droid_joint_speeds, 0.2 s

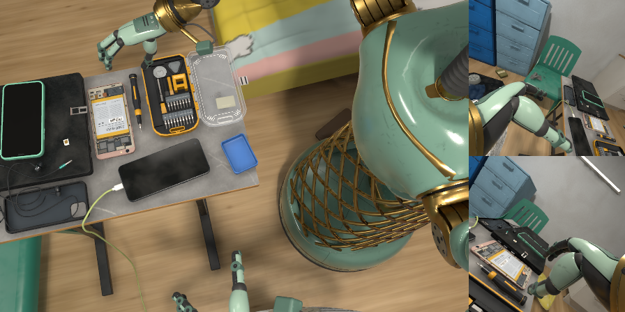R joints 143 36 -1 113 -22 30 -10, 497 -251 91, 43 14 -89, 90 -3 43, 55, tips 13 5 105, 20 71 105, 5 74 105. L joints 170 22 -14 120 -110 30 150, 425 165 212, 19 -87 -45, -88 -35 32, 81, tips 13 10 103, 18 -89 104, 3 -89 105. Torso joints 418. Camera 398 200 853, -7 -29 -95, -97 22 0

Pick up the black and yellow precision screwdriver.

[-0.02, -0.20, 0.03, -0.29, 0.16, -0.67, 0.13, 0.58, 0.000, 0.036, 0.001, 0.000, -0.035, -0.001, 0.000, -0.036, 0.000, 0.00, 0.00, 0.00, 0.00, 0.00, 0.00, 0.00, 0.00, 0.000, 0.000, 0.000, 0.000, 0.000, 0.000, 0.000, 0.000, 0.000, 0.000]
